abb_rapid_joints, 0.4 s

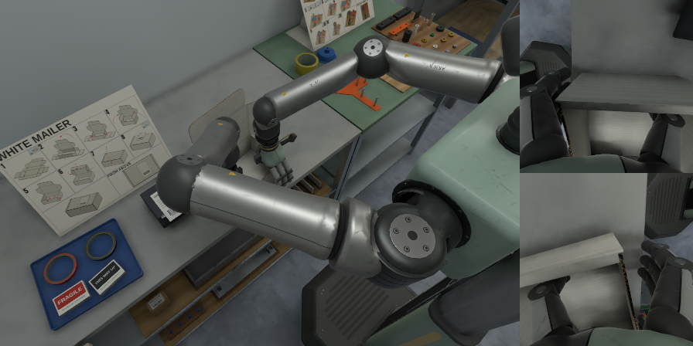R joints 89 -15 -119 59 -70 15 -10, 522 85 27, -5 -9 -100, -100 7 4, 100, tips 0 -59 145, 23 58 147, 0 59 146, -23 58 146. L joints 97 36 -126 95 -64 3 -28, 519 270 27, -5 9 -100, 100 7 -4, 100, tips 0 60 145, 23 -58 147, 0 -57 147, -23 -58 147. Torso joints 771. Base. Camera 59 516 961, 43 -35 -83, -65 -76 -2
T_ROB_R: MoveAbsJ [89.2,-14.9,-118.8,58.9,-70.0,14.8,-10.4], vmax, fine, tool0;
T_ROB_R: g_MoveTo 100.2;
T_ROB_R: Set_thumb [0.0,-59.4,144.9];
T_ROB_R: Set_index [23.0,58.0,147.0];
T_ROB_R: Set_middle [0.0,58.5,146.4];
T_ROB_R: Set_ring [-23.0,57.8,146.5];
T_ROB_L: MoveAbsJ [97.1,36.0,-125.6,94.8,-63.9,2.6,-28.5], vmax, fine, tool0;
T_ROB_L: g_MoveTo 99.8;
T_ROB_L: Set_thumb [0.0,60.1,145.0];
T_ROB_L: Set_index [23.0,-57.7,146.7];
T_ROB_L: Set_middle [0.0,-57.4,146.6];
T_ROB_L: Set_ring [-23.0,-57.9,146.7];
Set_torso [771.4];
Set_base [0.0,0.0,0.0];

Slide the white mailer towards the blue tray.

T_ROB_R: MoveAbsJ [89.4,-14.5,-118.5,59.8,-70.1,14.6,-10.1], vmax, fine, tool0;
T_ROB_R: Set_index [23.0,57.5,146.8];
T_ROB_R: Set_middle [0.0,58.1,146.5];
T_ROB_R: Set_ring [-23.0,57.9,146.7];
T_ROB_L: MoveAbsJ [97.2,36.2,-125.6,95.3,-64.0,2.5,-28.3], vmax, fine, tool0;
T_ROB_L: g_MoveTo 100.2;
T_ROB_L: Set_thumb [0.0,60.4,144.9];
T_ROB_L: Set_index [23.0,-58.1,146.6];
T_ROB_L: Set_middle [0.0,-57.6,146.5];
T_ROB_L: Set_ring [-23.0,-58.3,146.7];
Set_base [-0.1,0.1,0.0];
